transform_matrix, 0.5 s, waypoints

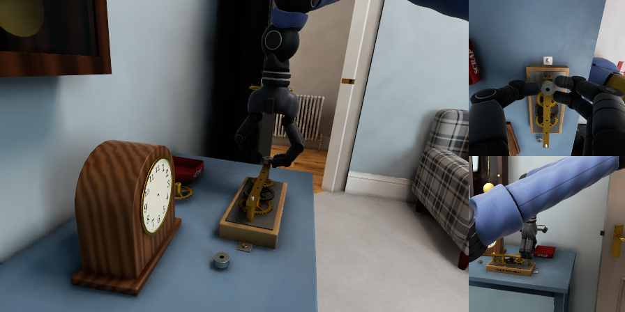R 617 -194 83, 0 0 -100, -99 -14 0, 23, tips 0 -23 158, 15 22 160, -15 23 160. Base. Camera 443 401 299, 38 -87 -32, -91 -42 7
matrix: 0.137 -0.990 0.003 0.617 -0.991 -0.137 0.000 -0.194 0.000 -0.003 -1.000 0.083; gripper: 0.023; thumb: 0.000 -0.023 0.158; index: 0.015 0.022 0.160; middle: -0.015 0.023 0.160
base: 0.000 0.000 0.000

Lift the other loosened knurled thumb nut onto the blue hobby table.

matrix: -0.741 -0.672 0.002 0.617 -0.672 0.741 0.000 -0.195 -0.001 -0.001 -1.000 0.083; middle: -0.015 0.022 0.160
